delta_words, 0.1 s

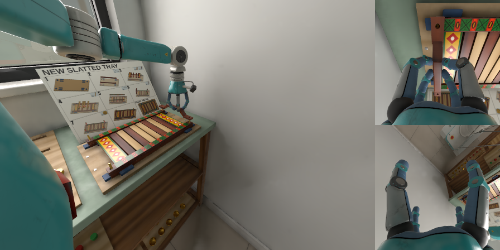R 291 -64 144, 0 100 0, -74 0 67, 126, tips 0 -73 123, 72 0 123, 0 72 123, -72 0 123. L -43 243 542, 0 100 -1, 6 -1 -100, 22, tips 0 17 123, 18 0 123, 0 -18 122, -18 0 122. Base. Head 42 32. Camera 330, 0 53 85, 100 0 0

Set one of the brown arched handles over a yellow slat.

R right 0 L left 2 up 1 away 1 tipaway 0 close 15t501479488i470502480m503529481r528502481 B500500500
